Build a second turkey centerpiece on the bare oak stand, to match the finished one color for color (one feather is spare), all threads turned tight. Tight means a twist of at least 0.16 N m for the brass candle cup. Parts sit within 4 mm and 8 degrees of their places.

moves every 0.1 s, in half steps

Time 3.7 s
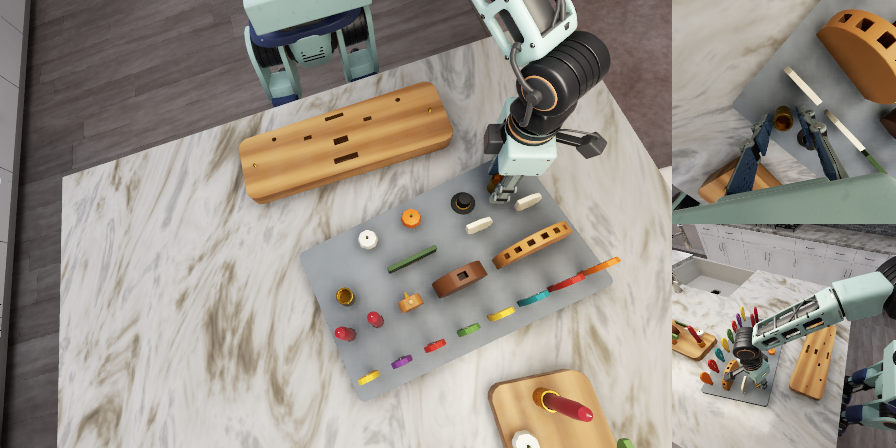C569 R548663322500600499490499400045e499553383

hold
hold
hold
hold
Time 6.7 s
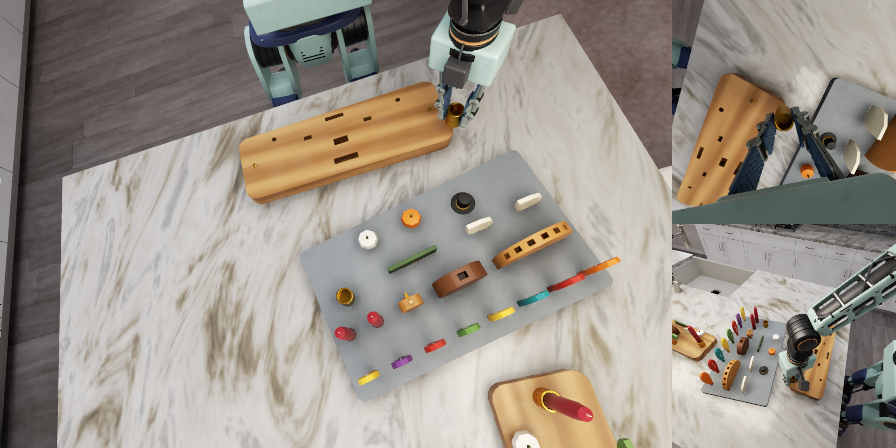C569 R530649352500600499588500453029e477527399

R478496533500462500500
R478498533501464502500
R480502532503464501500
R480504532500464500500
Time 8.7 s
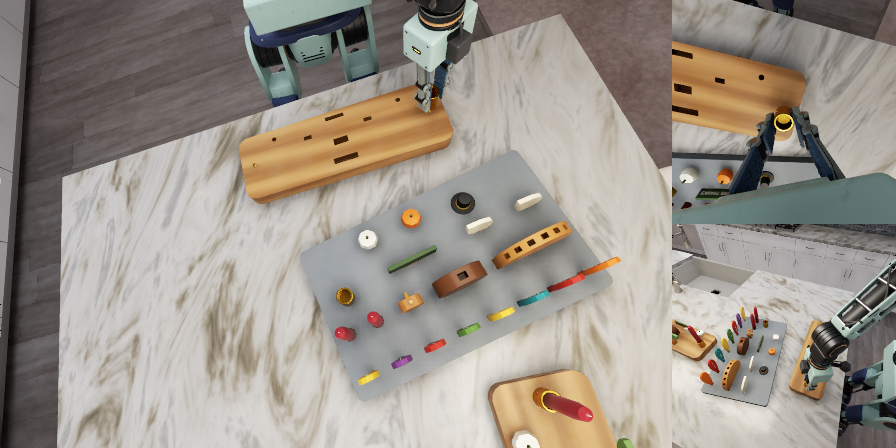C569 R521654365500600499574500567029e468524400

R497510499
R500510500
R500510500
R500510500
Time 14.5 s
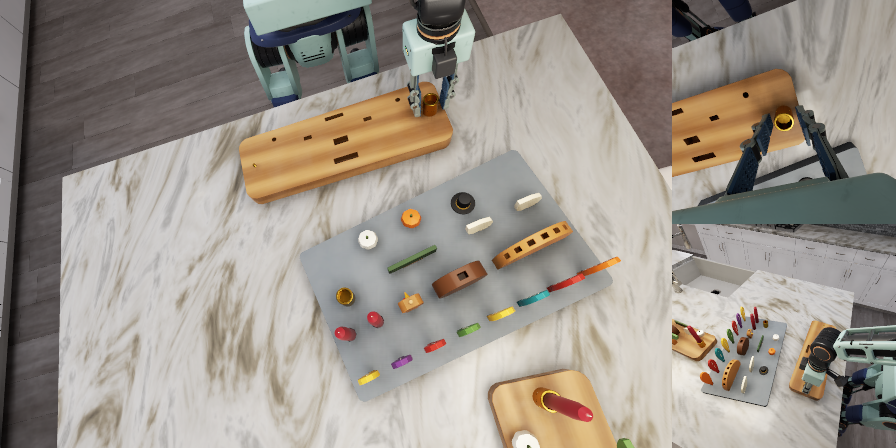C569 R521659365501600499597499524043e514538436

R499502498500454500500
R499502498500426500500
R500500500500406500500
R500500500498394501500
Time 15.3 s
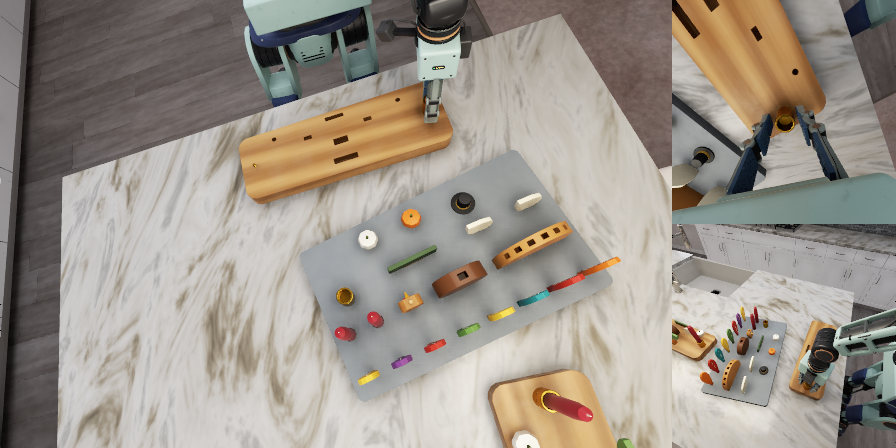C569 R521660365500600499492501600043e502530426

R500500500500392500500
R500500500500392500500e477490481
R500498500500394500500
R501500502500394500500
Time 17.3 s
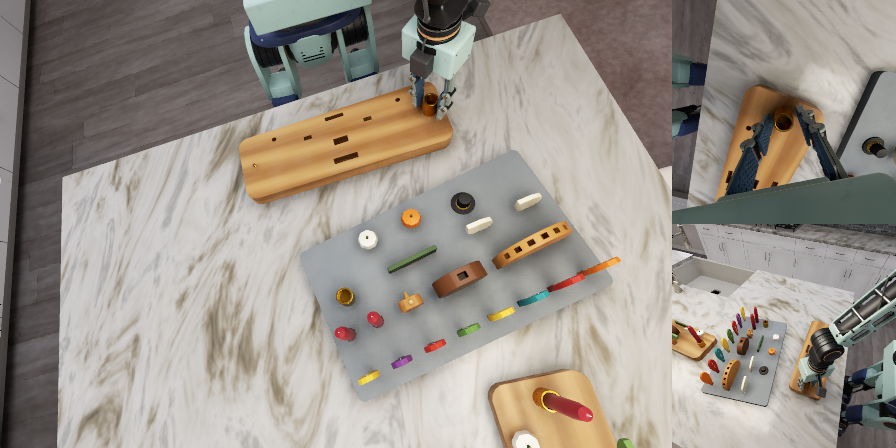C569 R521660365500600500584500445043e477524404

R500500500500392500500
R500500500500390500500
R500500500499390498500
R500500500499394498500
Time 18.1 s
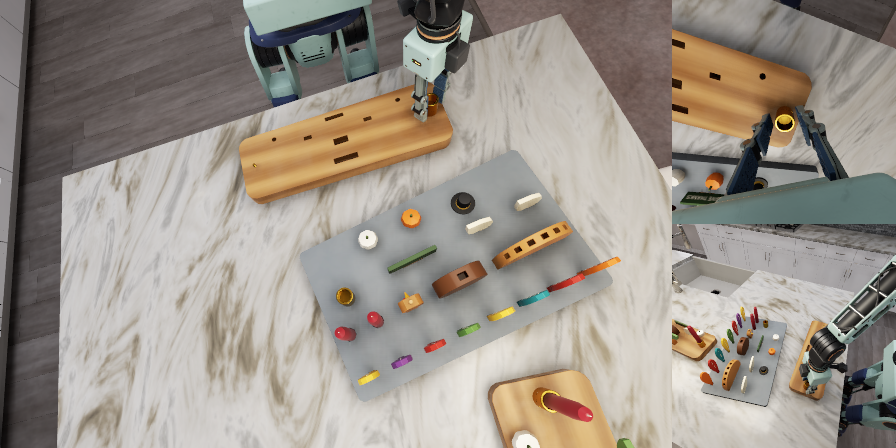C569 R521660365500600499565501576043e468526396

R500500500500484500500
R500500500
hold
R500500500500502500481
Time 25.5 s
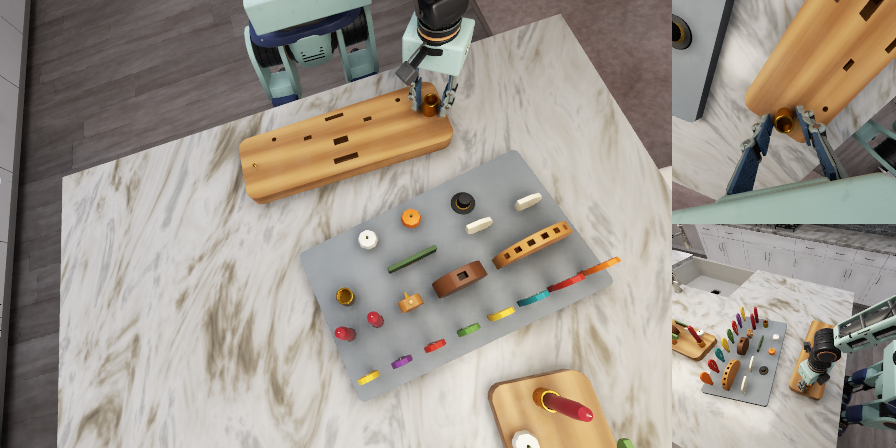C569 R521660364500600499405500530043e492526417

R500500500500390500500
R500500500500390500500
R500500500500392500500
R500500500500392500500e483498484
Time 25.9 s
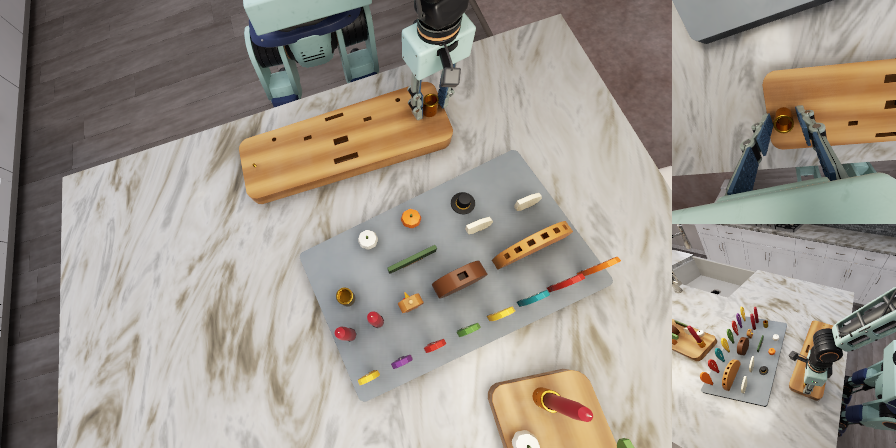C569 R521660364500600499413500450043e487525413

R500500500500394500500
R501500502500392500500
R500500500500390500500
R500500500500392500500
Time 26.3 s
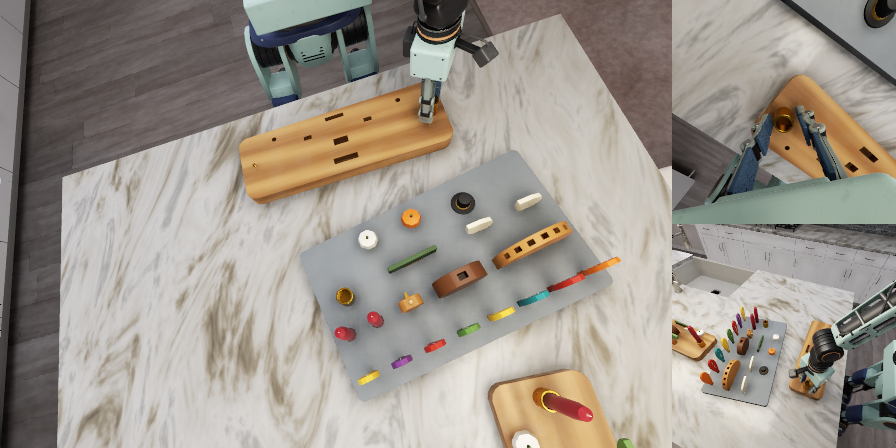C569 R521660365501600499476499403043e483524409

R500500500500392500500
R500500500500392500500
R500500500500392500500
R500500500500392500500
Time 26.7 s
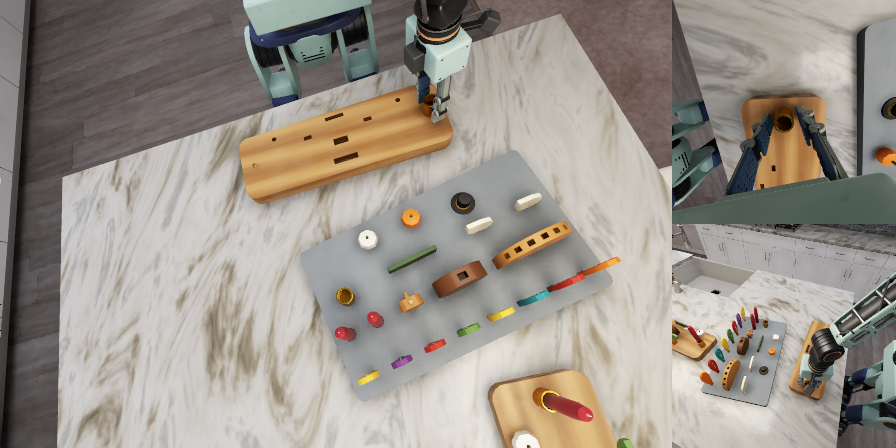C569 R521660365501600499554499416043e478524405

R500500500500392500500e485502483
R500500500500392500500
R500500500500394500500
R498500501500394500500
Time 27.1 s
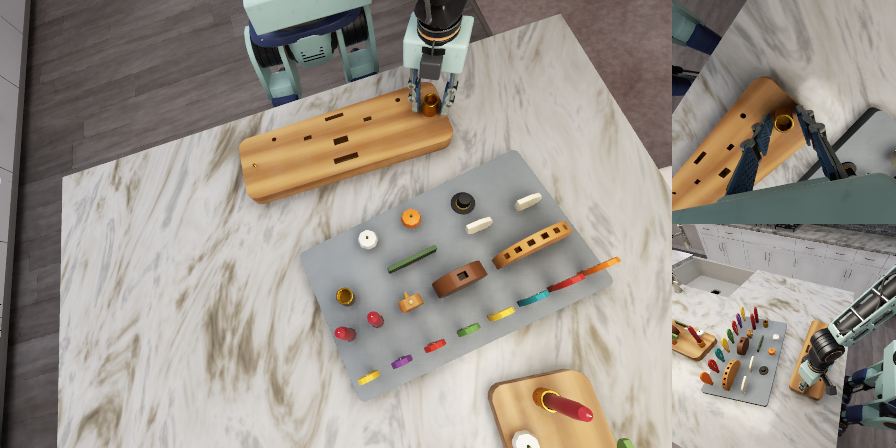C569 R521660364500600499598499481043e474525401

R500500500500392500500
R500500500500392500500
R500500500500394500500
R500500500500412500500
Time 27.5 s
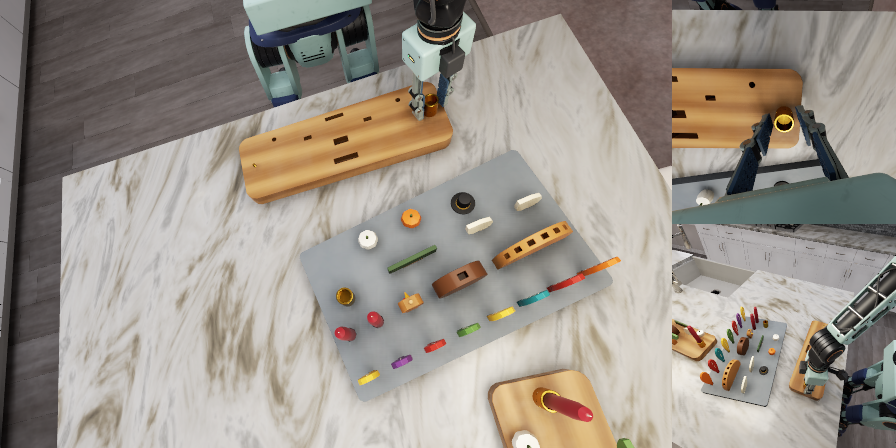C569 R521660365500600499581500558043e469526396

R500500500500436500500e473510475
R500500500500464500500
hold
hold
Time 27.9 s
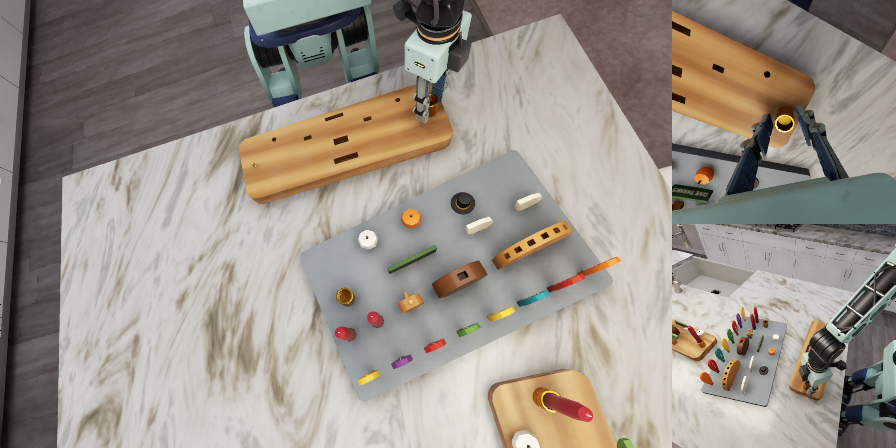C569 R521660364500600499560501580043e466528392

hold
R500500500500502500481
hold
hold
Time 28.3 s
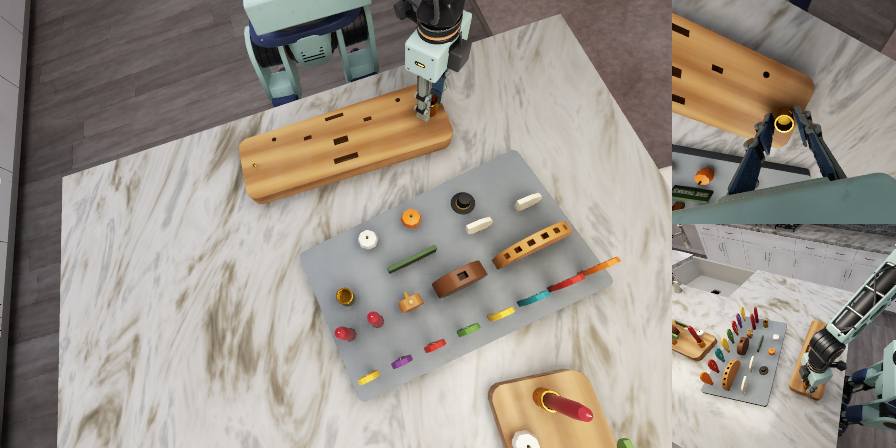C569 R521660365500600499560501580030e466528392

hold
hold
R499500498500500500492
hold
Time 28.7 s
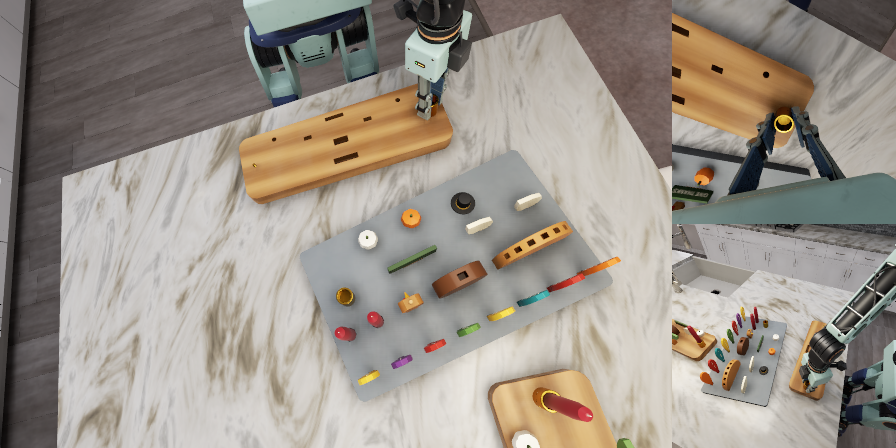C569 R521660365500600499560501580029e466528392

hold
R499500498500524500500
R499500498500552500500
R499500498500578500500
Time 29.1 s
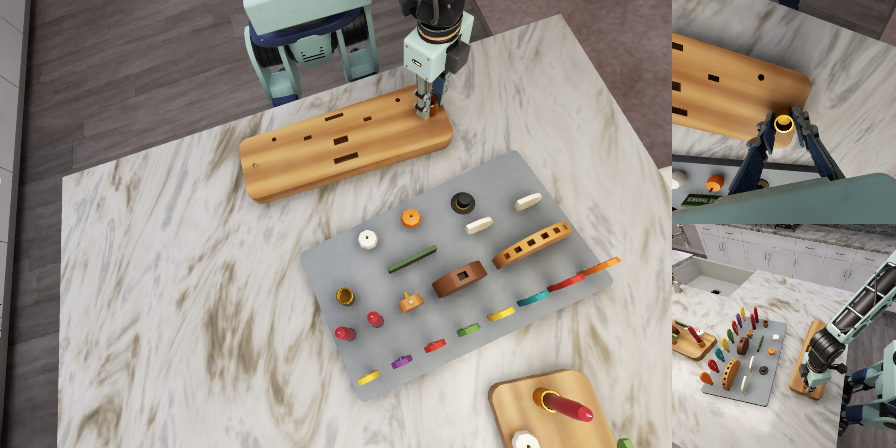C569 R521660365500600499574500567029e467527393

R499500498500598500500
R499500498500608500504
R499500498500608500500
R499500498500606500500
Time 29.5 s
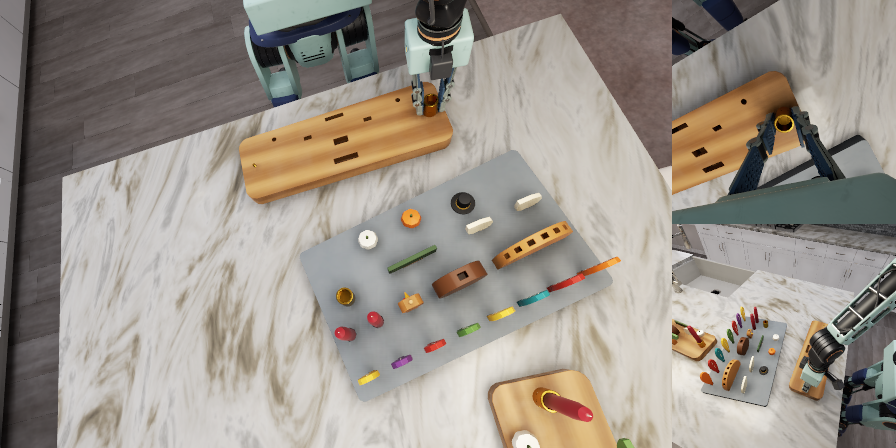C569 R521660365500600500600500498029e471526398

R499500498500608500500
R499500498500610500500
R499500498500610500500
R499502498500608500500
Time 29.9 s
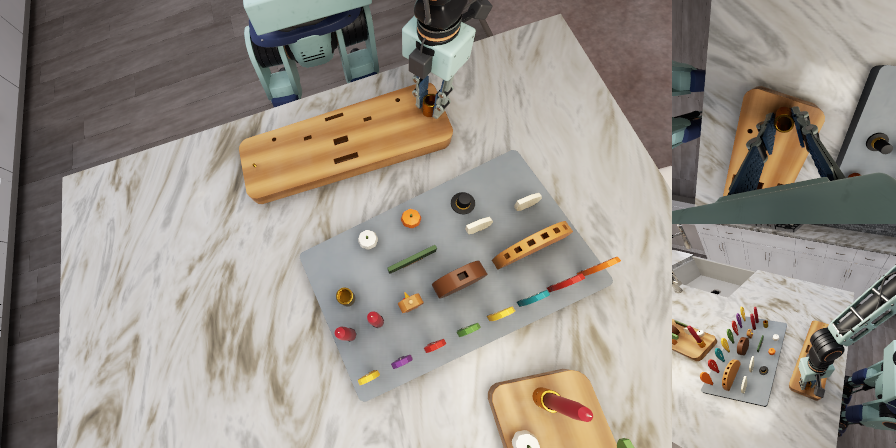C569 R521660365501600500567499426029e475525402

R499502498498608501500
R499502498499608503500
R499502498500606500500
R499502498500608500500
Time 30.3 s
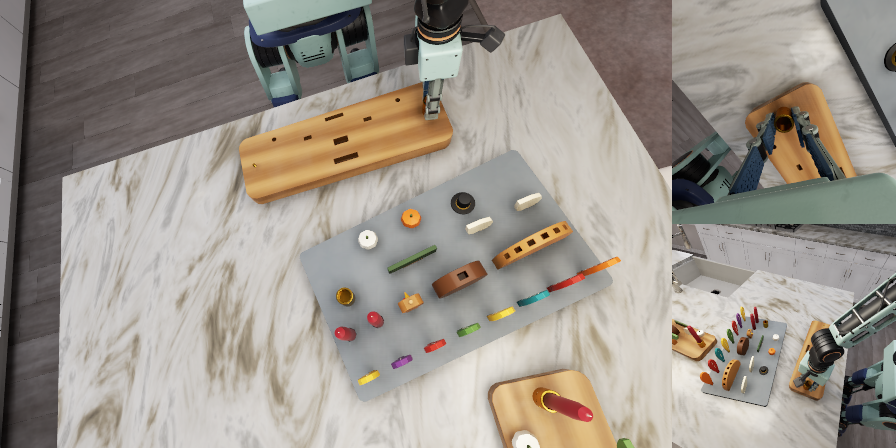C569 R521660365501600499493499400029e480524406

R499502498500608500500
R499502498501608502500
R499502498501606502500e527502521
R499502498500608500500
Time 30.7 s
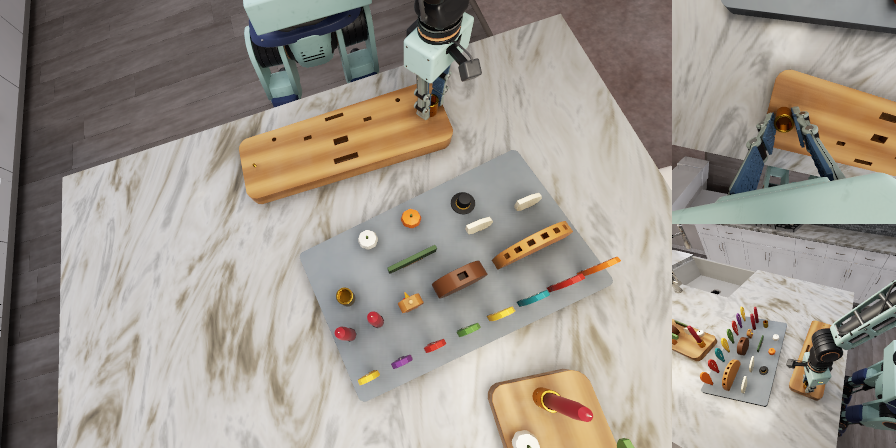C569 R521660365500600500423500436029e484525410

R499502498500610500500
R499502498500608500500
R499502498500606500500
R499502498500606500500
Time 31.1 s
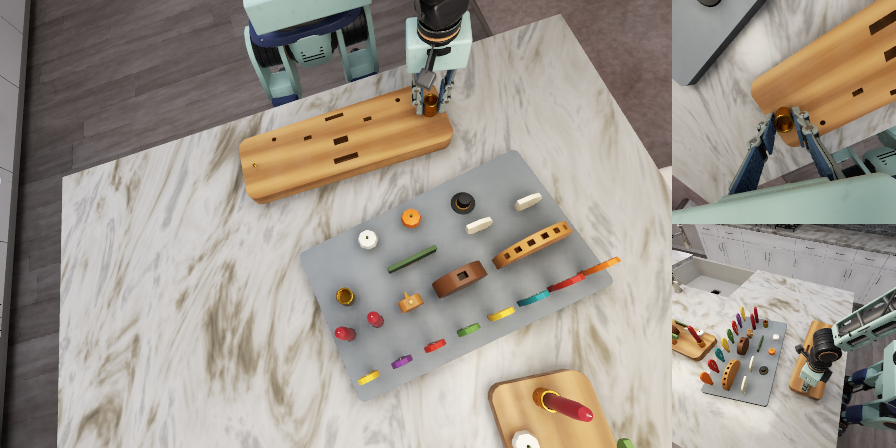C569 R521660365501600500401501512029e489525414

R499502498500608500500
R499502498498610501500
R499502498498608501500
R499502498500608500500e530510526
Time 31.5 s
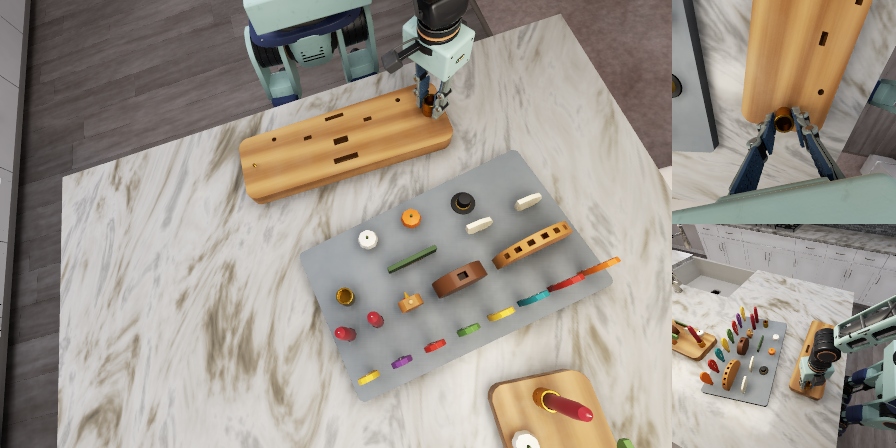C569 R521660365501600500440501580029e494526418

R499502498500608500500
R499502498500608500500
R499502498501608502500
R499502498501610502500
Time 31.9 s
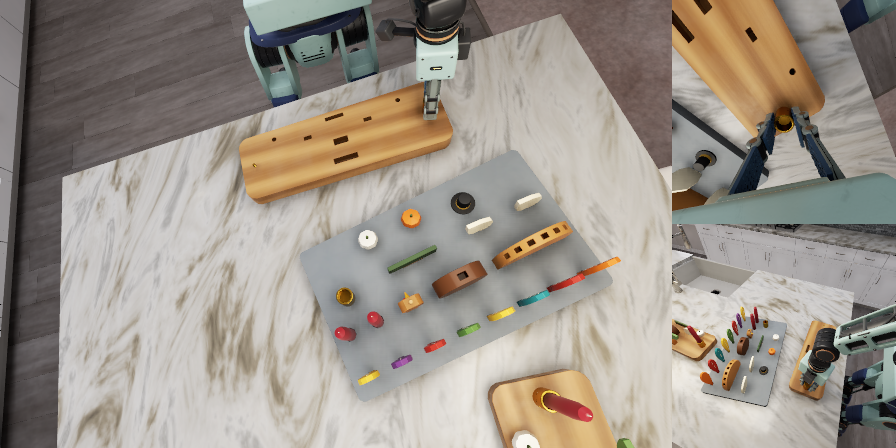C569 R521660365501600500517500599029e500529424

R499502498501606502500
R499502498500606500500
R499502498500602500500
R501502497500588500500
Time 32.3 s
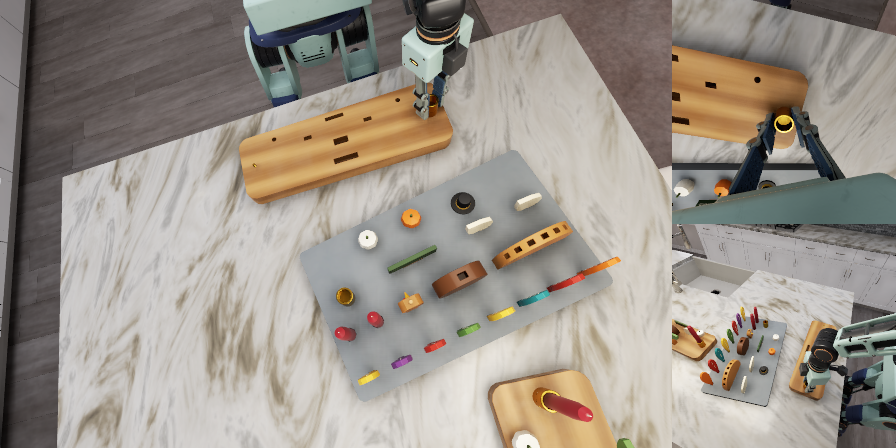C569 R521660365501600500582499558029e506532429

R501502497501566502500e534524524
R501502497500538500500
hold
hold
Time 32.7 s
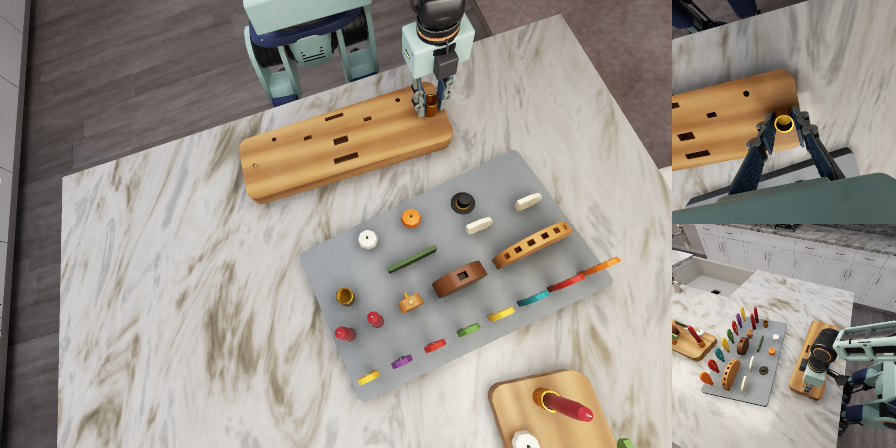C569 R521660365501600500596499529029e510535432

R500502496498498501514
hold
hold
R499500503
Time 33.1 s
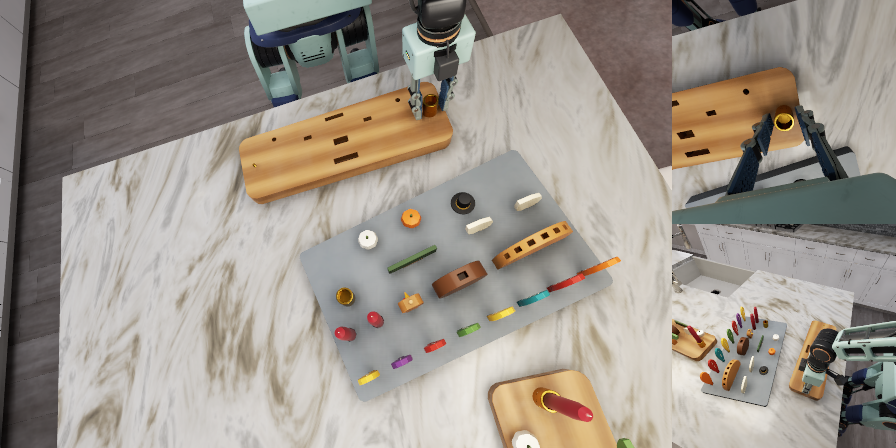C569 R521660364500600499596500529043e510535432

R499500503500496500500
R500500500500474500500
R500500500500448500500
R500500500500420500500
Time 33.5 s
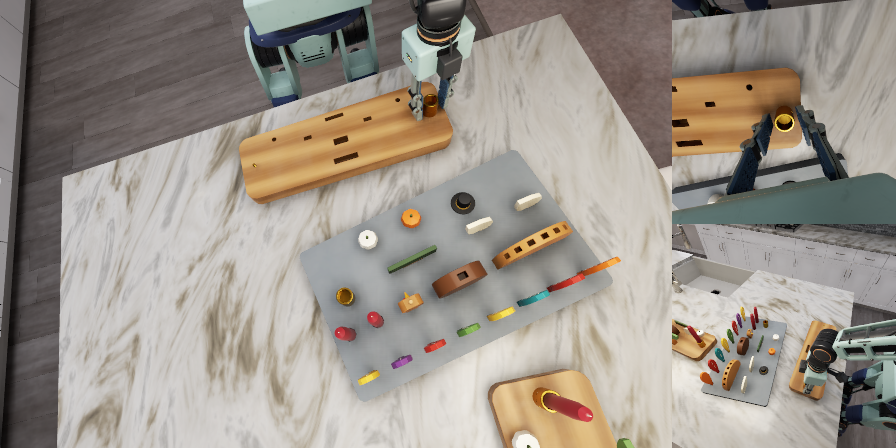C569 R521660364501600499588500547043e508534431

R498500501501400502500
R500500500500392500500
R500500500500390500500
R500500500500388500500e475486478
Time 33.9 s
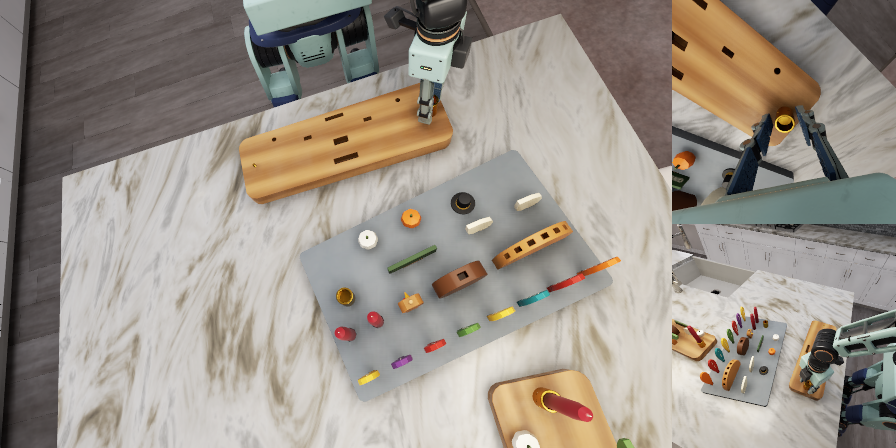C569 R521661364500600499530501595043e502530425

R501500502500388500500
R500500500500390500500
R500500500500390500500
R500500500500390500500
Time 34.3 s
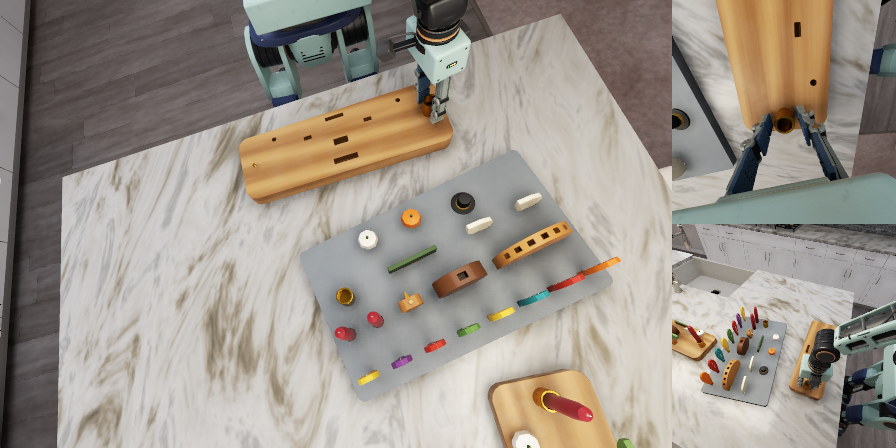C569 R521661364500600499449501586043e496527420

R500500500500392500500
R500498500500390500500
R500500500501390502500
R500500500501388502500
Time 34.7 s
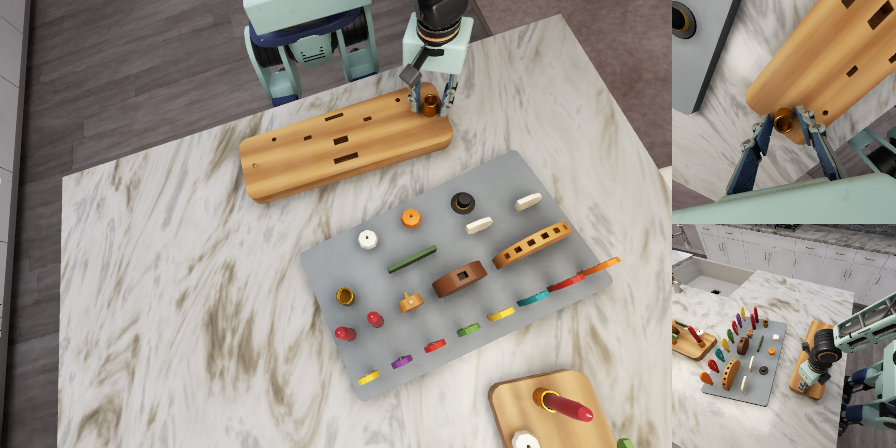C569 R521660365500600499402500520043e490525415

R500500500502390499500
R500500500502392499500
R498500501500390500500
R500500500500390500500e483498487
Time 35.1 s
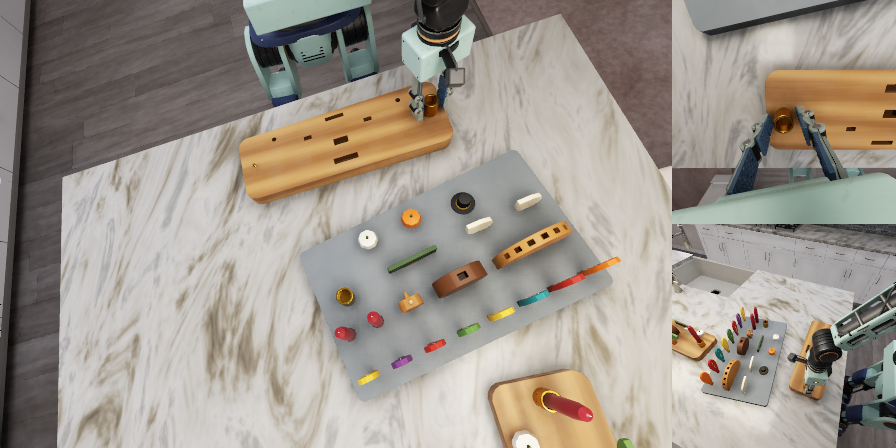C569 R521660364500600499419500442043e485525411

R500500500500390500500
R500500500500390500500
R500500500500392500500
R500500500500390500500
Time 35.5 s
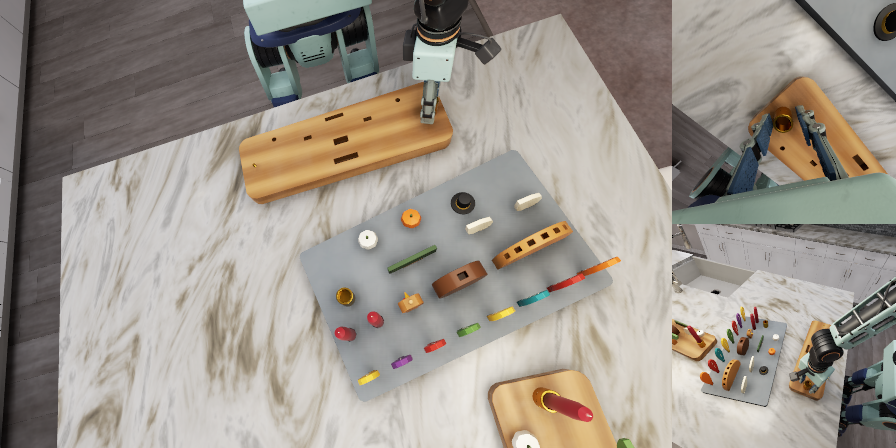C569 R521660364500600499488499401043e481525407

R500500500500394500500
R500500500500410500500
R500500500500432500500
R500500500500464500500
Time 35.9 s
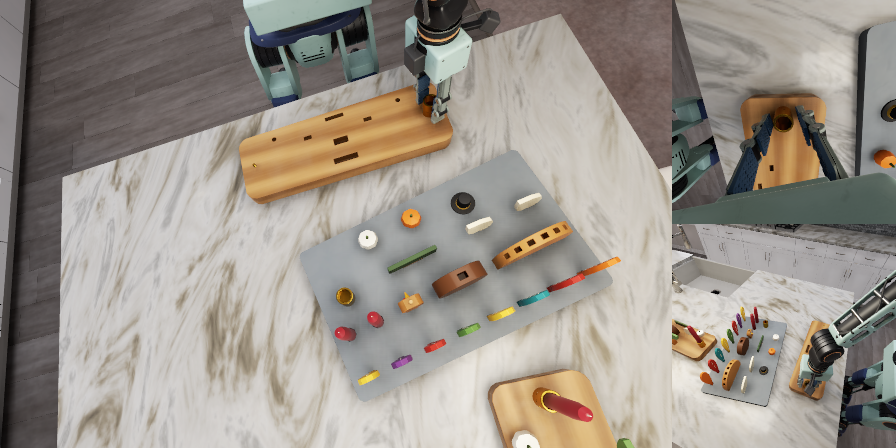C569 R521660364500600499552499415043e477525403

hold
hold
R501500502500500500481
hold
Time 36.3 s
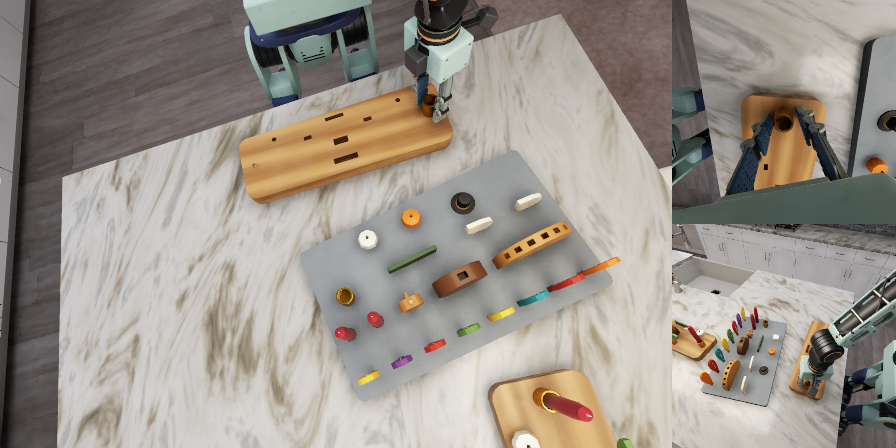C569 R521660364500600499556499417041e477525403

hold
hold
hold
hold
R500500500500500500492
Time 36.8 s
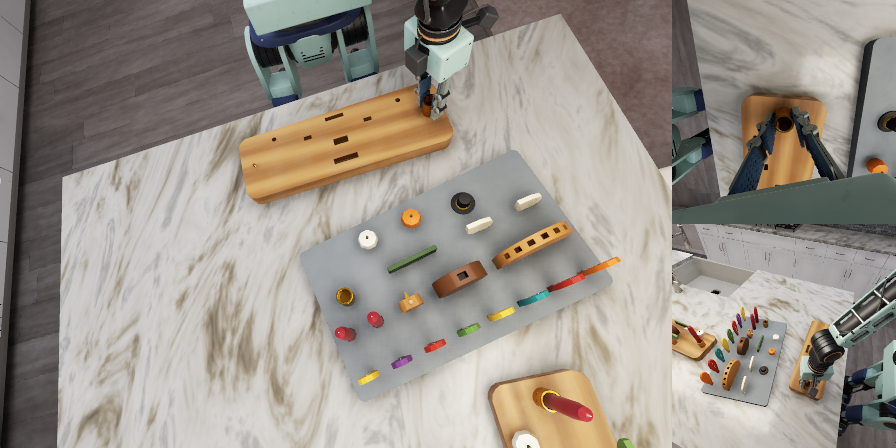C569 R521660365500600499557499418029e477525403

hold
hold
hold
hold
R500500500500524500504
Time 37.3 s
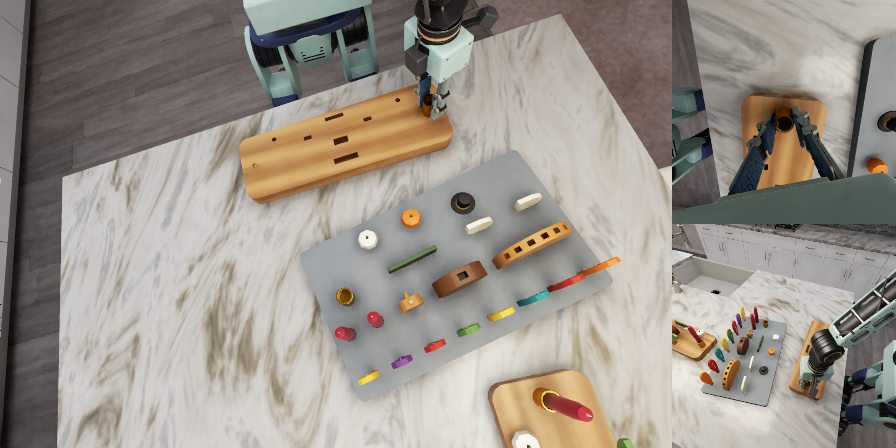C569 R521660365500600499555499416029e477525403

R500500500500552500500
R500500500500578500500
R500500500500598500500
R499500498500604500500
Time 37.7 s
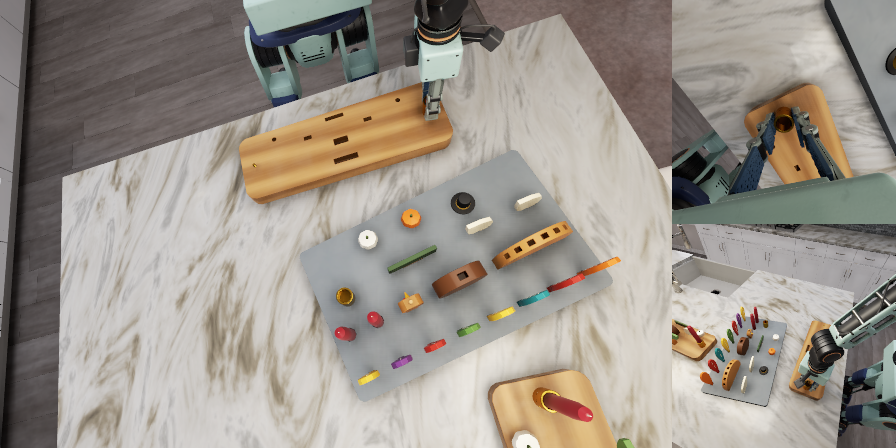C569 R521660365500600499496499400029e480525406

R499500498500608500500e524500520
R499500498500606500500
R499500498500608500500
R499500498500606500500
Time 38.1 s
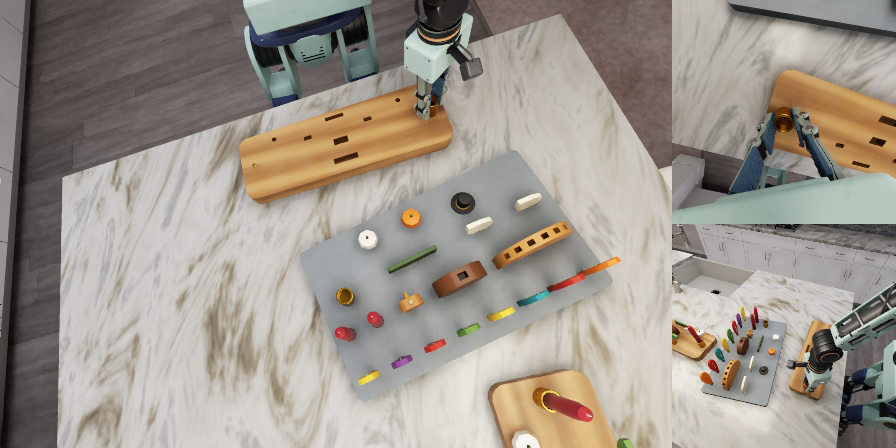C569 R521660365500600499426500433029e485525410

R499500498500608500500
R499500498500608500500
R499500498500606500500
R499500498500606500500
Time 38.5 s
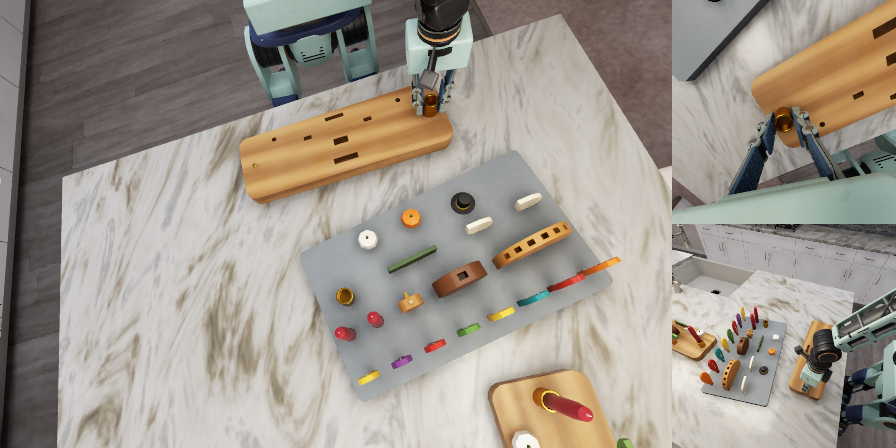C569 R521661365500600500400500507029e489525414

R499500498500606500500e526506524
R499500498500608500500
R499500498498606501500
R499500498498606501500
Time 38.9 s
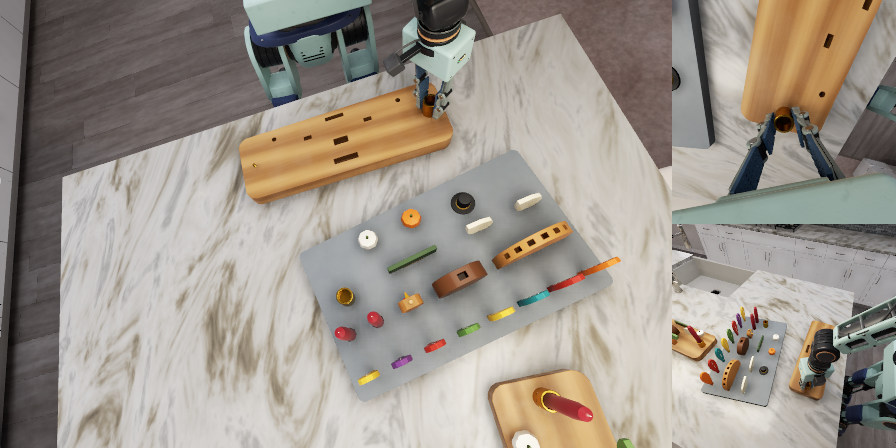C569 R521661365501600500435500576029e494527419

R499500498498608501500
R499500498500606500500
R498500497500602500500
R499500498498588501500
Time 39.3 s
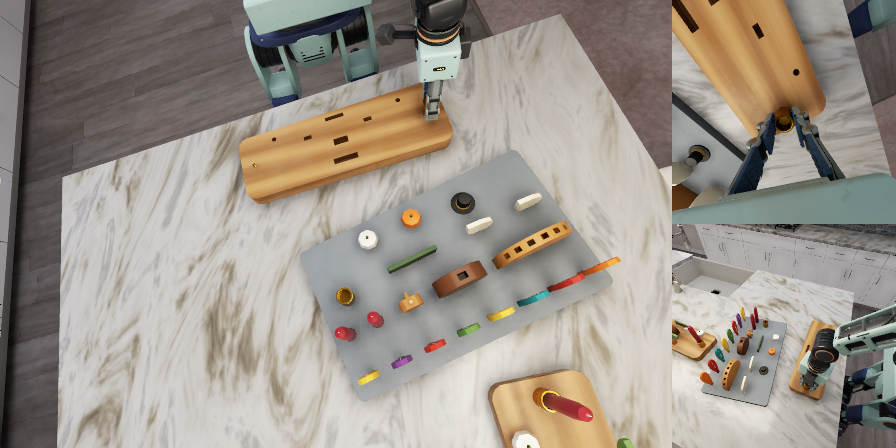C569 R521661365501600500507500600029e499528423

R499500498498570501500
R499500498500556500500
R499500498500548500500
R499500498500544500500
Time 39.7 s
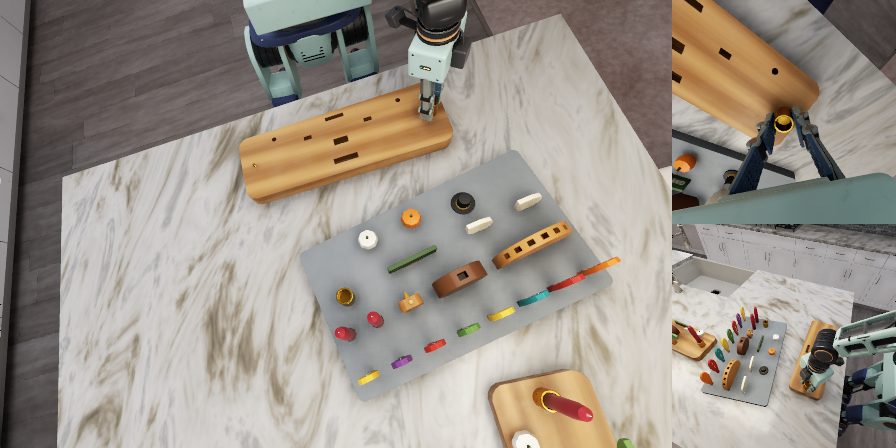C569 R521661365501600499546500589029e503530426

R499500498500544500500e519512516
R499500498500544500500
R499500498500540500500
R499500498501528502500
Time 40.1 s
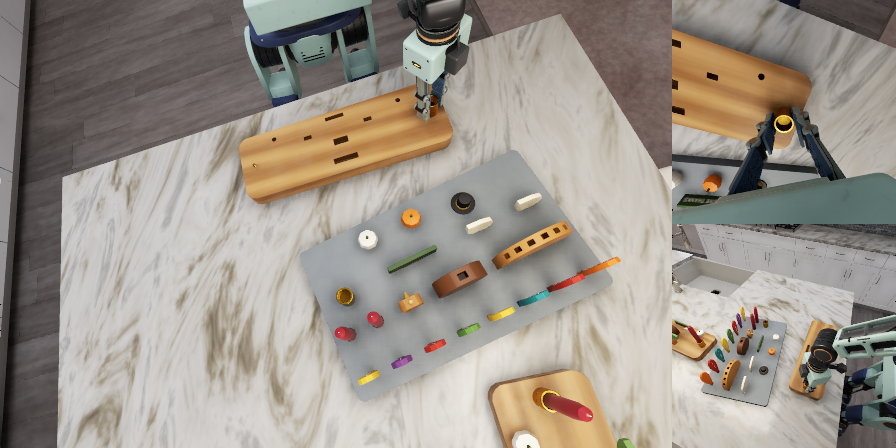C569 R521661365501600500570499571029e506532429

hold
R499500498498502501500
hold
hold
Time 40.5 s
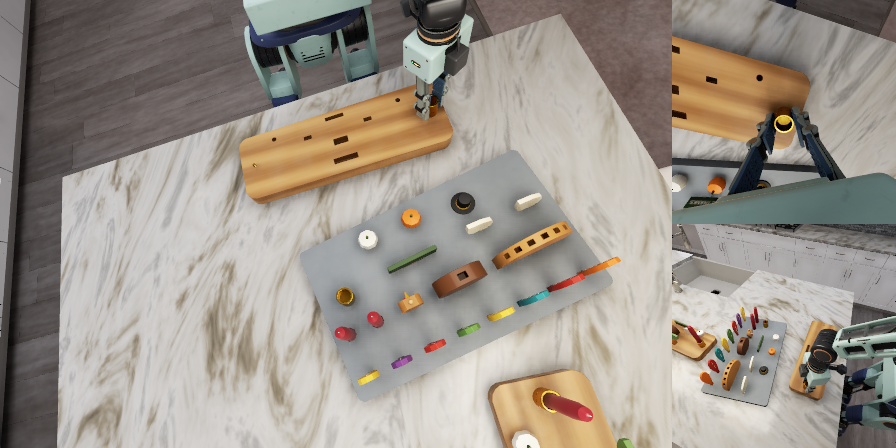C569 R521661365501600500572500570029e507533429

R499500498500512500500
R499500498500522500500
R499500498498518501500
hold
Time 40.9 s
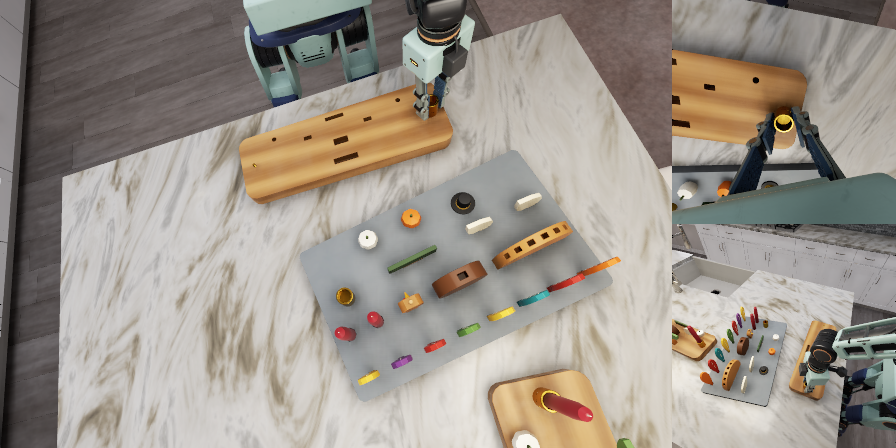C569 R521661365501600499579500562029e508533430

hold
R497500499500500500513
hold
hold
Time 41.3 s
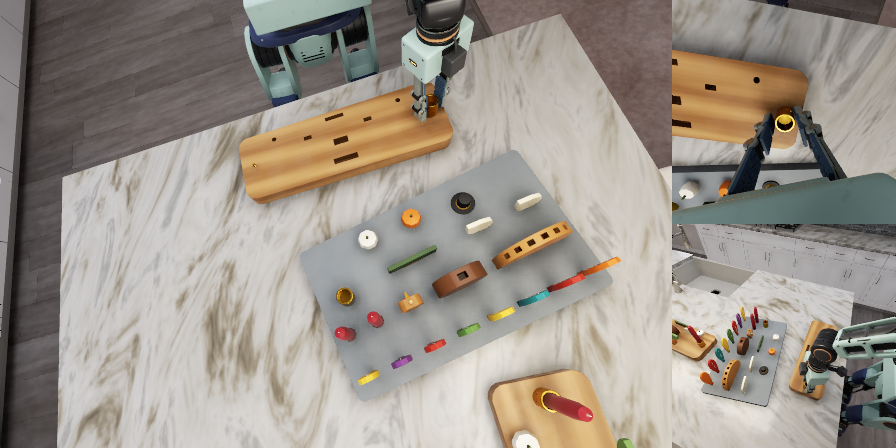C569 R521661364501600499579500562041e507533430

hold
R501498502
R500484500
R501466497
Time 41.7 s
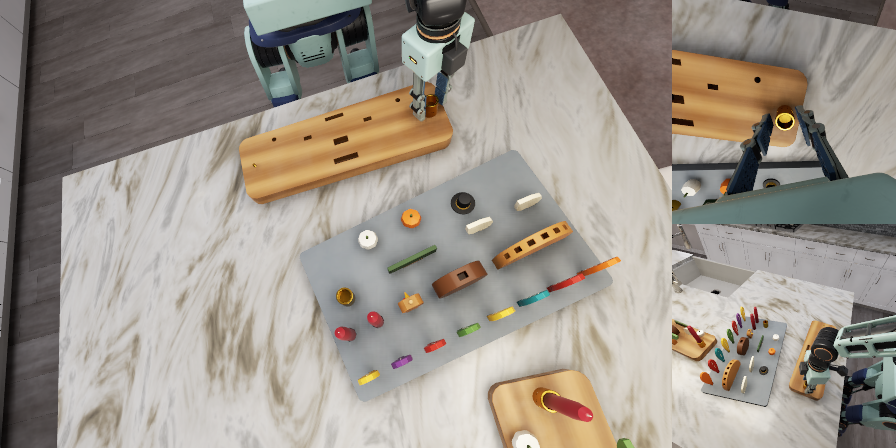C569 R521658364501600499579500562042e507532431

R496444490500496500500
R491430482500492500500
R481424462501484502500
R473430441501476502503
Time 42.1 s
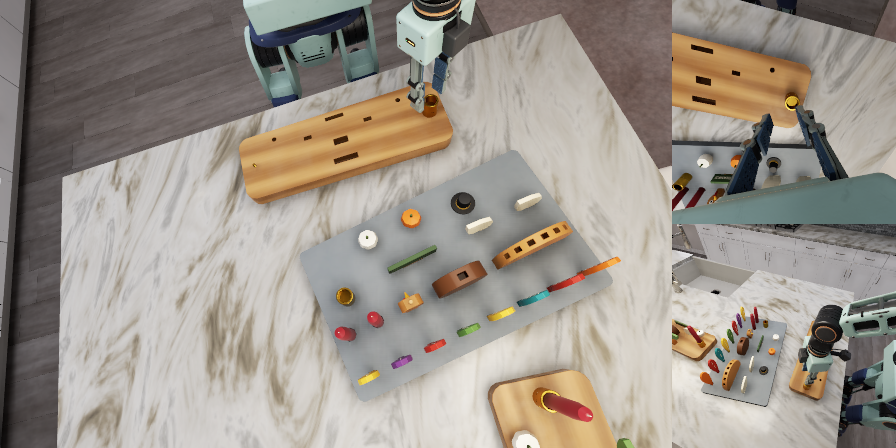C569 R518643358500600499573500569042e500527432

R467452424501470502500
R462472416500466500500
R459488410500464500500
R460498412500464500500
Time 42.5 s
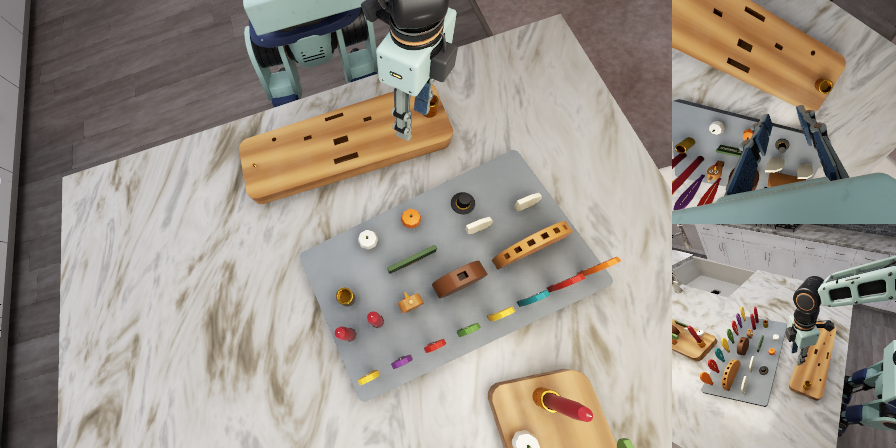C569 R510638340500600500553500585045e498528421

R460504412500462500500
R461506414500464500500
R461508414499464498500
R460512412499464498500
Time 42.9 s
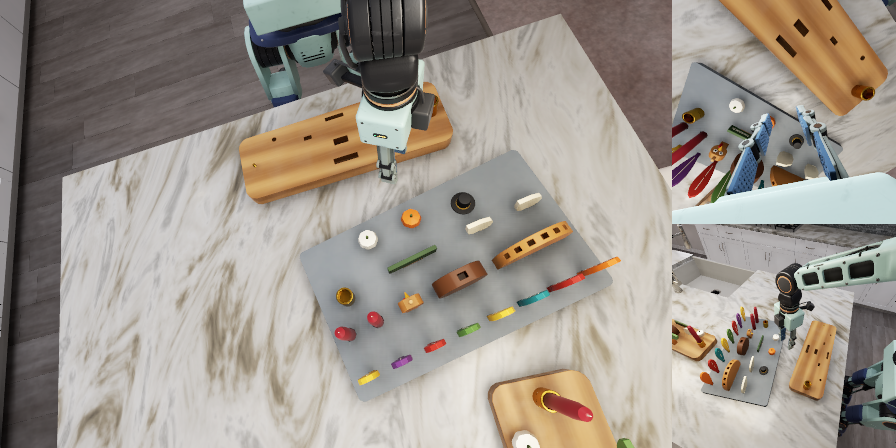C569 R501639322500600500528500596045e497534404

R460514412497464499500
R461514414498464501500
R462514416499464498500
R460516412499464498500
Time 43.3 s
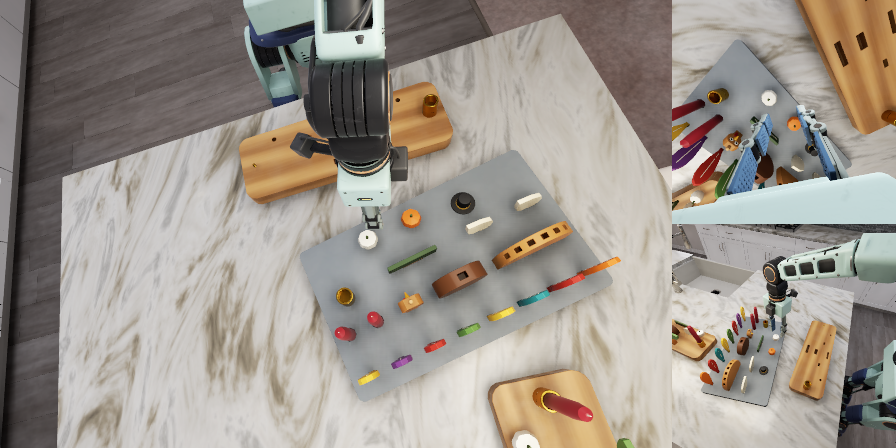C569 R492642303500600501501499600045e493543388

R459520410497464499500
R461522414497466499500
R462524416497466499500
R462528416499466498500
